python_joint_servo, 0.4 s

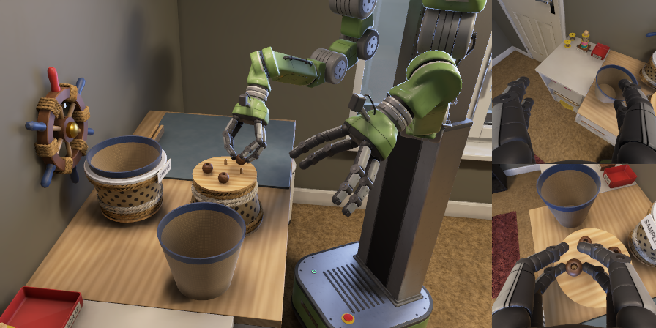R joints -24 -25 89 47 40 -86 93, 558 84 1009, 46 48 -75, 72 -70 0, 11, tips 19 -15 145, 18 12 145, -18 19 147, -18 -20 146. L joints 44 -9 88 55 69 -111 96, 560 471 1176, 79 0 -62, 0 -100 0, 126, tips 18 74 147, 18 -74 147, -18 -74 147, -18 74 147. Torso joints 726. Base. Camera 933 1034 1613, -32 -79 -53, -93 37 2
right.servo_j([-0.419, -0.432, 1.554, 0.823, 0.698, -1.498, 1.631])
right.gripper.move(0.011)
right.move_thumb(0.019, -0.015, 0.145)
right.move_index(0.018, 0.012, 0.145)
right.move_middle(-0.018, 0.019, 0.147)
right.move_ring(-0.018, -0.020, 0.146)
left.servo_j([0.771, -0.165, 1.532, 0.965, 1.207, -1.931, 1.669])
left.gripper.move(0.126)
left.move_thumb(0.018, 0.074, 0.147)
left.move_index(0.018, -0.074, 0.147)
left.move_middle(-0.018, -0.074, 0.147)
left.move_ring(-0.018, 0.074, 0.147)
torso.move(0.726)
base.move(0.000, 0.000, 0.000)

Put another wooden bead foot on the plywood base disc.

right.servo_j([-0.418, -0.439, 1.517, 0.856, 0.694, -1.484, 1.622])
right.move_thumb(0.019, -0.014, 0.145)
right.move_index(0.018, 0.012, 0.144)
right.move_middle(-0.018, 0.012, 0.145)
right.move_ring(-0.018, -0.013, 0.145)
left.servo_j([0.772, -0.165, 1.556, 0.941, 1.206, -1.929, 1.668])
torso.move(0.723)
